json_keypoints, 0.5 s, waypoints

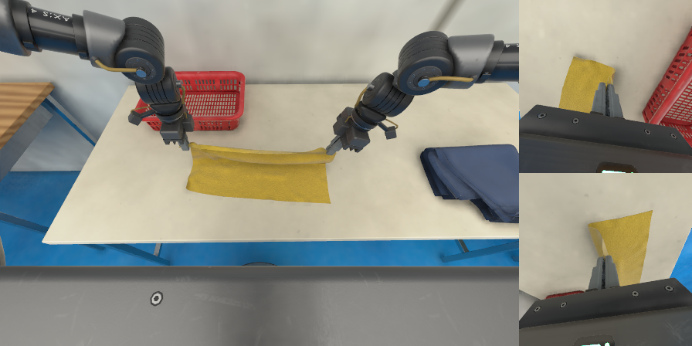R 496 -217 929, 5 28 -96, -100 4 -4, 2. L 513 229 929, 3 5 -100, 100 6 3, 3. Base. Head 0 58. Camera 119 0 1399, 53 0 -85, 0 -100 0
{"right": {"points": [490.2, -250.6, 1043.8, 507.3, -217.3, 929.2, 484.9, -216.5, 928.3]}, "left": {"points": [509.0, 223.5, 1049.2, 524.1, 230.1, 929.8, 501.2, 228.8, 929.0]}, "base": [0.0, 0.0, 0.000], "head": [0.001, 1.012]}

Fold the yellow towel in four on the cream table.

{"right": {"points": [432.8, -239.5, 1009.0, 459.3, -214.4, 894.2, 437.5, -213.3, 891.5]}, "left": {"points": [460.3, 229.6, 1012.5, 480.7, 233.3, 893.9, 460.4, 228.6, 892.1]}}
